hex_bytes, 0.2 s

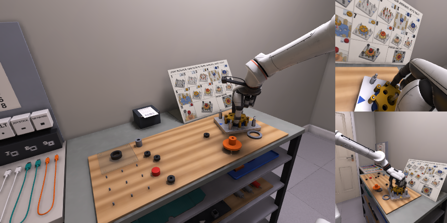R 296 395 758, -10 99 3, 23 -1 97, 52, tips 22 16 177, 21 116 178, 9 63 90, -14 60 80, -31 60 72. Base. Camera 1257, -3 42 91, 100 8 0

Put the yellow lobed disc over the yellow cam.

7FE7FE82A800800800BA1800800800800800800800800800800800800800800800800800800
